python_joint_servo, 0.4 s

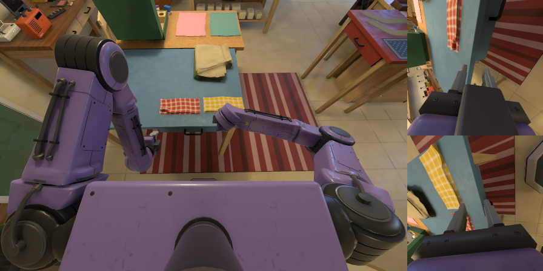R joints 54 40 102 122 3 107 138, 445 -84 891, 41 2 -91, -91 8 -41, 40. L joints 114 -7 0 139 -22 87 -109, 383 243 845, 74 1 -67, -67 -1 -74, 38. Torso joints 793. Base. Head 0 66. Camera 109 0 1486, 41 0 -91, 0 -100 0
right.servo_j([0.937, 0.698, 1.785, 2.136, 0.057, 1.863, 2.412])
right.gripper.move(0.040)
left.servo_j([1.989, -0.131, -0.006, 2.434, -0.382, 1.521, -1.905])
left.gripper.move(0.038)
torso.move(0.793)
base.move(0.000, 0.000, 0.000)
head.move(-0.001, 1.153)

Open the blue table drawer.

right.servo_j([1.018, 0.682, 1.799, 1.973, 0.274, 1.765, 2.069])
left.servo_j([1.946, -0.182, 0.134, 2.379, -0.227, 1.535, -1.976])
